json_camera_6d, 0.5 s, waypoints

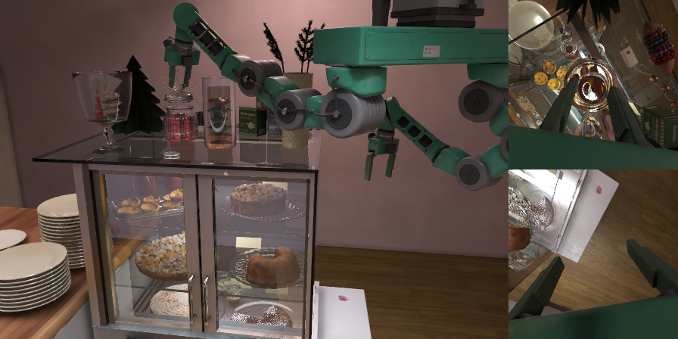R 459 21 1576, -8 95 29, 84 -9 54, 104. L -271 -299 1522, -22 80 55, 81 -17 56, 46. Base. Camera 1081, 0 -96 -27
{"right": {"position": [0.459, 0.021, 1.576], "rotation": [-0.542, -0.286, 0.790, 0.837, -0.095, 0.540], "gripper": 0.104}, "left": {"position": [-0.271, -0.299, 1.522], "rotation": [-0.541, -0.571, 0.617, 0.813, -0.167, 0.558], "gripper": 0.046}, "base": [0.000, 0.000, 0.000]}

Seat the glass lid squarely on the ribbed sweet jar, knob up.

{"right": {"position": [0.459, 0.021, 1.576], "rotation": [-0.542, -0.286, 0.790, 0.836, -0.094, 0.540], "gripper": 0.104}, "left": {"position": [-0.271, -0.297, 1.524], "rotation": [-0.539, -0.570, 0.620, 0.814, -0.164, 0.557], "gripper": 0.034}, "base": [0.000, 0.000, 0.000]}
